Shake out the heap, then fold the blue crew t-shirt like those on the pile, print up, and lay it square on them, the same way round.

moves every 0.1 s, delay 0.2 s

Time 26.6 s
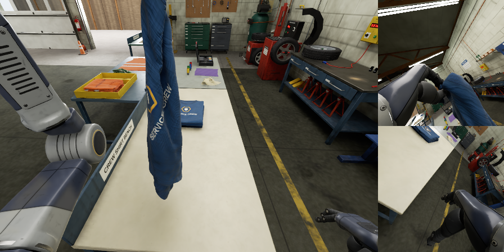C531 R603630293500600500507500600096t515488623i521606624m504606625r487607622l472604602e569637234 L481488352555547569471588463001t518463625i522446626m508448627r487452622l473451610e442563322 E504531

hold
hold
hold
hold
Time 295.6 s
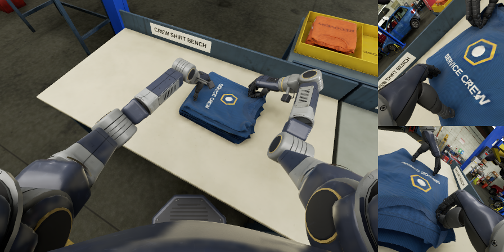C560 R579651384478597512427476563000t516544623i521555626m504554625r487549622l473550610e575611297 L518651390501600500443501418096t517509623i521394624m505394625r487393621l472398603e450601311 E500560

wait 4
Lm497501500
hold
Lt498499500
hold
Lm498500500
hold
hold
R505500497
R509495495
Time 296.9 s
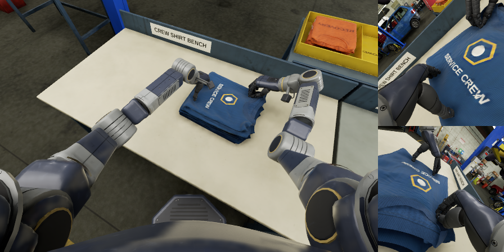C560 R579651384478597512427476563000t516544623i521555626m504554625r487549622l473550610e575611297 L518651390501600500443501418096t515508623i521394624m504394625r487393621l472397603e450601311 E500560

R506487493499502499500
R497480490499503499500
R490482487499503499500 Li500499500m498500501
R487489485498503499500
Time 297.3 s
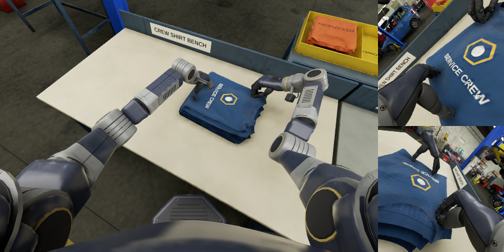C560 R581648382479597512427477565000t515541624i521554625m504554625r487548622l473550610e575611296 L517651390501600500443501418096t515509623i521394624m504394625r487393621l472397603e449601311 E500560

R485495484498503499500t500498500i500503500m500502500r500508500l500507500 Lt499498501
R484498483499504499500
R489499488l500506500 Li500499500
Rl500503500 Lt499499500
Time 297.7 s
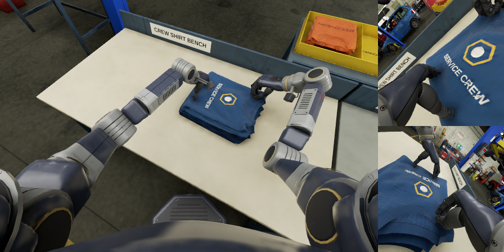C560 R577642376481598511430479569000t515539624i521553625m504554625r487550622l473551610e571617291 L517651390501600500443501418096t515508623i521395624m504394625r487393621l472397603e449601311 E500560

hold
R499500500 L499500500500500500500m498500500
hold
hold
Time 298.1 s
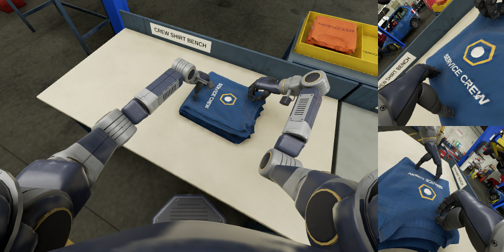C560 R574642373482598511432480570003t515538624i521556625m504556625r487556622l473558610e569620288 L517651390501600500443501418096t516508623i521394624m504394626r487393621l472397603e449601311 E500560

Lm499499500
hold
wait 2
R498500498 Lm500499500
R497500496
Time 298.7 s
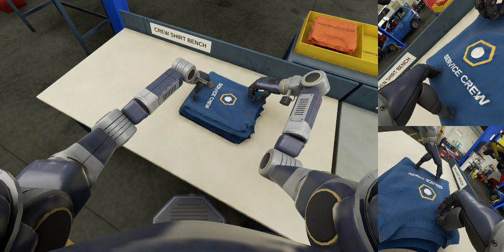C560 R574642373482598511432480570003t515538624i521556625m504556625r487556622l473558610e569620287 L518650390501600501443501418096t515509623i521394624m503394626r487393621l472397603e449601310 E500560

R496500494500501500500 Lm500498500
R495501493
R495502492500501500500
R495501492500501499500
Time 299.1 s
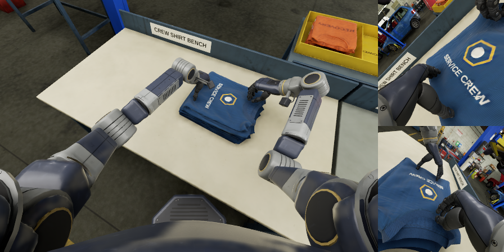C560 R573643371482598511432480571003t515538624i521556625m504556625r487556622l473558610e568621286 L518651390501600500443501418096t515509623i521394624m503394626r487393621l472397603e449601310 E500560

R495501493 Lm500499499
R495502493499501500500
R495501493
R495501492500501500500
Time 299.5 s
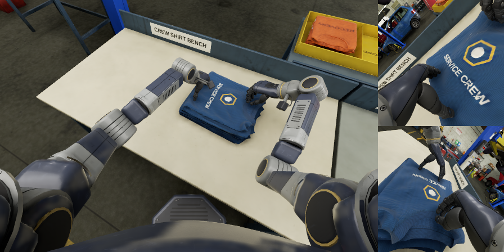C560 R571644368483598511433480572003t515538624i521556625m504556625r487556622l473558610e566623283 L518651390501600500443501418096t515509623i521394624m504394625r487393621l472397603e449601310 E500560

R495501492500501500500 Lt500499500
R495502492 Lm500498500
R495502493500501500500
R495501493
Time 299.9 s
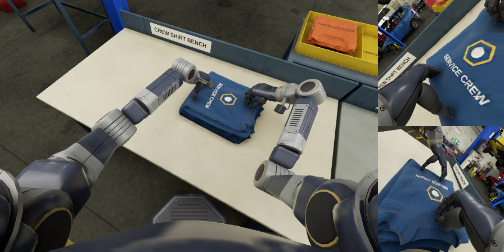C560 R569644365483598510434481573003t515538624i521556625m504556625r487556622l473558610e565624279 L518651390501600500443501418096t515509623i521394624m504394625r487393621l472397603e449601310 E500560

R495501492499501500500
R495501492
R495502493
R495502493500501500500 Lm500499501
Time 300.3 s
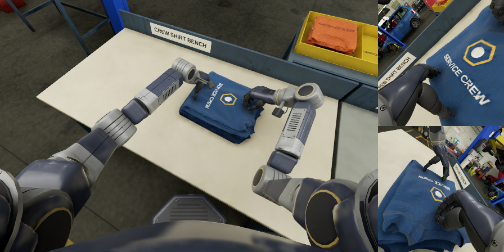C560 R568645362483598510435481574003t515538624i521556625m504556625r487556622l473558610e563626276 L518651390501600500443501418096t516509623i521394624m504393625r487393621l472397603e449601310 E500560

R495501493
R495501492500501499500
R495501493500501499500 Lm500499500
R495502493499501500500
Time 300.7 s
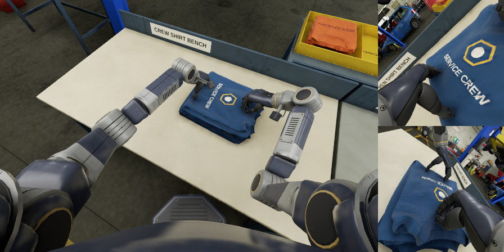C560 R566646359483598510436481575003t515538624i521556625m504556625r487556622l473558610e562627273 L518651390501600500443501418096t516509623i521394624m504394626r487393621l472397603e449601310 E500560

R496501493
R496501492500501500500
R495502492500501500500
R495502493500501500500
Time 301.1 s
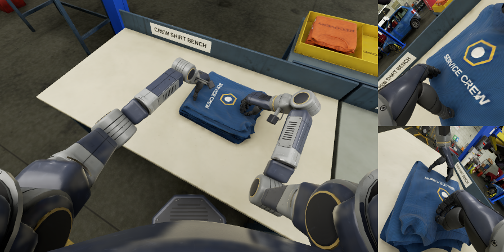C560 R564647356484598509437482576003t515538624i521556625m504556625r487556622l473558610e560628270 L518651390501600501443501418096t516509623i521394624m504394626r487393621l472397603e449601311 E500560

R495502493 Lm500499499
R495501493500501500500
R495501492499501500500
R495501492
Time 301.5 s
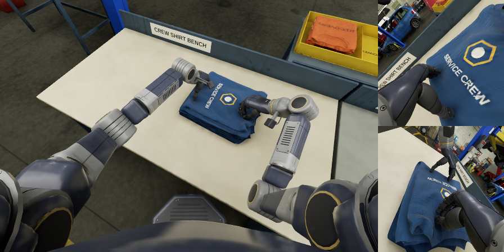C560 R562648353484598510438482577003t515538624i521556625m504556625r487556622l473558610e559629266 L518651390501600501443501418096t516509623i521394624m504394626r487393621l472397603e449601311 E500560

R495501492500501500500
R495502492
R495502493500501500500
R495502493
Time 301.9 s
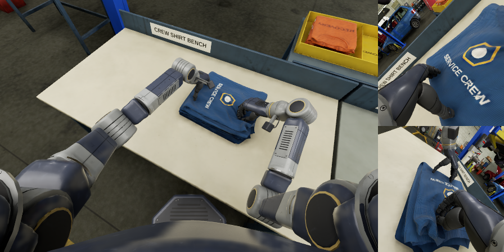C560 R560649350484598509439483578003t515538624i521556625m504556625r487556622l473558610e558630262 L518651390501600500443501418096t516509623i521394624m504394625r487393621l472397603e449601310 E500560

R495501493499501500500
R495502492t501499500 Lm499499501
R495502492
R495501492500501499500t501498501
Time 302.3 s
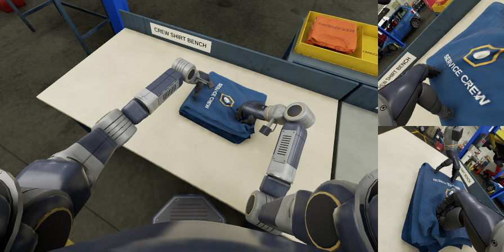C560 R558649347484598509441483579002t514539624i521556625m504556625r487556622l473558610e556631258 L518651390501600500443501418096t516509623i521394624m504393625r487393621l472397603e449601311 E500560

R495502492
R496502493500501500500
R496503493t501497501 Lt499498501
R496502494t502496501
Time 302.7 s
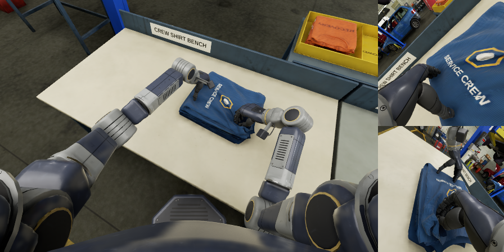C560 R556650344485598509441484579002t514539624i521556625m504556625r487556622l473558610e555631255 L518651390501600501443501418096t516509623i521394624m504394626r487393621l472397603e450601311 E500560

R497502496499500500500 Lt499499500
Rt503495501 Lm500499499
hold
Rt504494502i500499501
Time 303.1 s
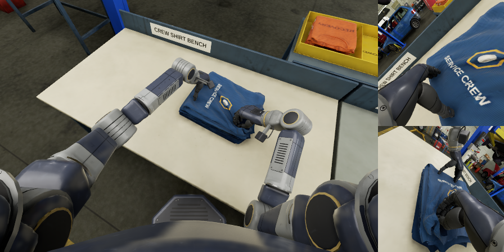C560 R555650343485598509442484580001t513540624i521556625m504556625r487556622l473558610e554631253 L518651390501600501443501418096t515508623i521394624m504394626r487393621l472397603e449601311 E500560

Rm499500500
Rt504494502
hold
Rt504493502
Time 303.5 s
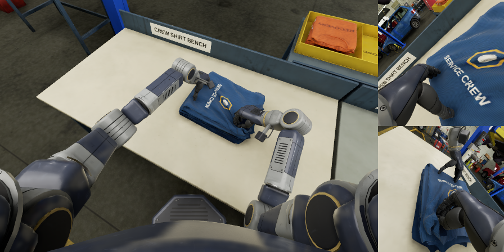C560 R555650343485598509442484580001t514539624i521555626m504556625r487556622l473558610e554631253 L518651390501600500443501418096t515509623i521394624m504393625r487393621l472397603e450601311 E500560

Rt505493502m500501501
Lt500498501
Ri499500499 Lm499500501
Rt505492502m501501500
Lt499499500
Ri500501500
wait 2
Ri501500500
hold
Rt503492501 Lm500499499
Rm499500500
Lt500499500
Rt503492502
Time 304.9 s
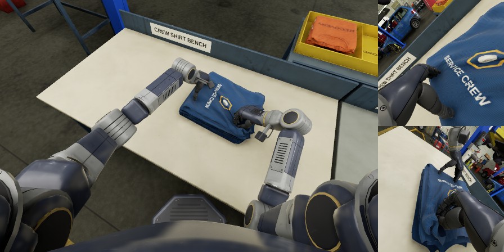C560 R555650343485598509442484580003t516538624i521555625m504556625r487556622l473558610e554631253 L518651390501600501443501418096t515509623i521394624m504394626r487393621l472397603e450601311 E500560

hold
hold
R500502498
Rt502493502
Rt502494502 Lm499499501
hold
hold
Rm501500501
Rt501494502
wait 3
Lm500500499
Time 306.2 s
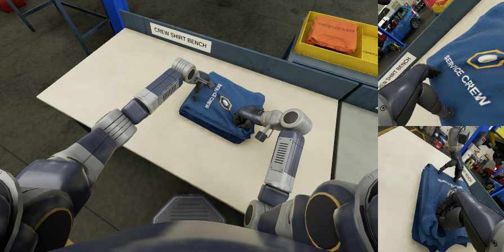C560 R555650343485598509442484580003t516538625i521555625m504556626r487556622l473558610e555631253 L518651390501600501443501418096t516509623i521394624m504394625r487393621l472397603e450601311 E500560

hold
Rt500494501m500501499
hold
Lt499499500
Rm499500500
Lm499500501
hold
hold
Rt500494501
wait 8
R500504500499500499500t499495502 Lm499499500
R501506501498500499500i499501501
R502505502
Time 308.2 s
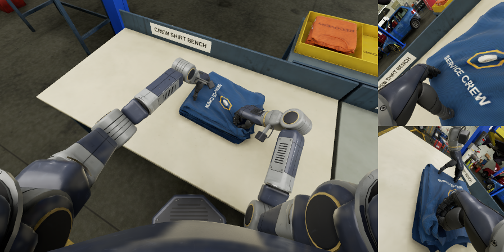C560 R555650343485598509442484580004t515537624i521555625m504556625r487556622l473558610e555631253 L518651390501600501443501418096t515509622i521394624m504394625r487393621l472397603e450601311 E500560

R503505504499499500500m501499500
R505505506
R505506507500499499500i501499500
R506506508t494496500i501499499r500501499
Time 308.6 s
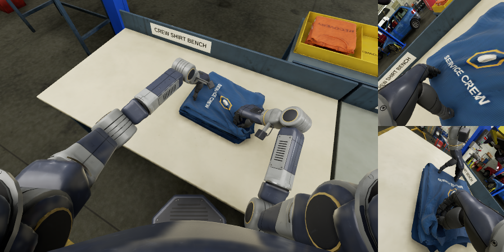C560 R556650344486599507441486580004t517537625i520556626m504556625r487556622l473558610e555631256 L518651391501600501443501418096t515508623i521394624m504393625r487393621l472397603e450601311 E500560

R506505509501499500500t492496500m500501501 Lm500501499
R507505509501499500500t490497500
R508505510t489498500 Lt500500501m500501500
R508505510500499499500t489498500m499502501r500500501
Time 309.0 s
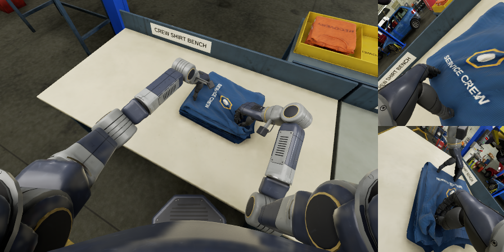C560 R558650347486599507440486578004t520536625i521555625m505555625r488557621l473558610e557630260 L518651391501600501443501418096t515508623i521394624m504393625r487393621l472397603e450601311 E500560

R508505510500498499500t488498500
R507505509501499500500
R507505508t489498500
R505505505t490498499m500502501
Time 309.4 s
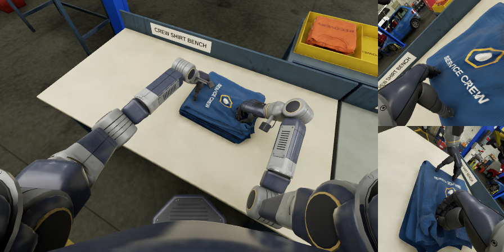C560 R560650351486599506438487577003t517537625i521555625m504555625r488557622l473558610e558630264 L518651391501600500443501418096t516508624i521394624m504393625r487393621l472397603e450601311 E500560

Lm500501501
Rt491497499
Rr500499500
hold
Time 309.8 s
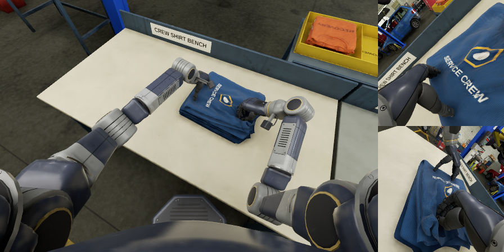C560 R561650352486599507438486577003t514538624i521555625m504556625r488557622l473558610e559629265 L518651391501600500443501418096t516508624i521394624m504393625r487393621l472397603e450601311 E500560

hold
Rt495496501 Lm499501500
Rr500500499
Rt496496501 Lt499500499
hold
Rt497496501 Lm500501500
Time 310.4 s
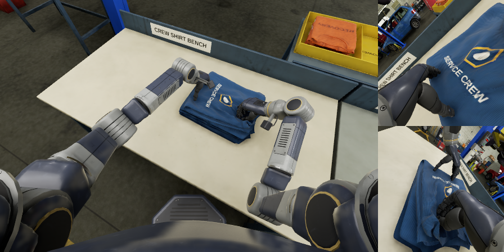C560 R561651352486599507438485577002t512538624i521555625m504556625r488556621l473558610e559630265 L518650391501600501443501418096t516508624i521394624m504394625r487393621l472397603e450601311 E500560

Rm500502501 Lt499499500
Rt498495502 Lt499500500
Rr500500501
Rt498495501
Rt498495501
hold
Rt498493501i500502500m500504500r500502500l500502500
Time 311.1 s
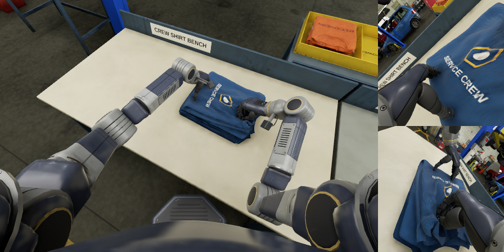C560 R561650352486599507438485577002t514539624i521555625m504556625r488556622l473558610e559629265 L518651391501600501443501418096t516509623i521394624m504394625r487393621l472397603e450601311 E500560

R502500500t499487501i500507500m500510500r500508500l500506500
R502492499500499499500t499485501m500510500r500509499l500506500
R504480500t499485501m500509501l500505500
R506469500501498500500m500501500r500501500
R508469501501497500500t501499500m500497500
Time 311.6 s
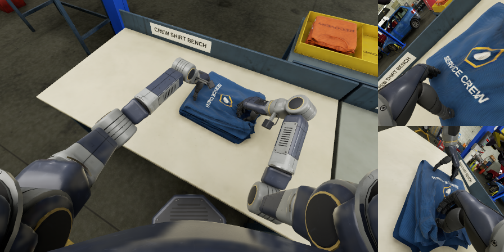C560 R562646352487599507437486577023t513526625i521562625m504566625r488564621l473564610e559629266 L518651390501600500443501418096t516509623i521394624m504394625r487393621l472397603e450601310 E500560

R510475504501496500500t502506499
R515482509501495500500t502508499m500497500r500499500
R519486514501495500500
R523488519501496500500 Lm499500500
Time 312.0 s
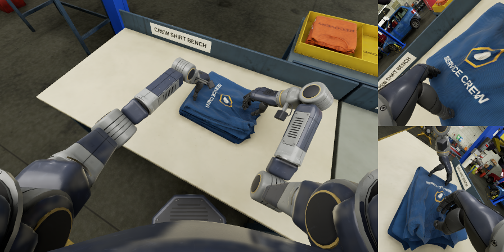C560 R566636354486599508433485573021t514527625i521562625m504563625r488563621l473565610e562627273 L518650390501600501443501418096t516509623i521394624m504394625r487393621l472397603e449601311 E500560

R525489523501496500500
R526491525501495500500
R525494525501495500500
R524497524501496500500 Lm500499500
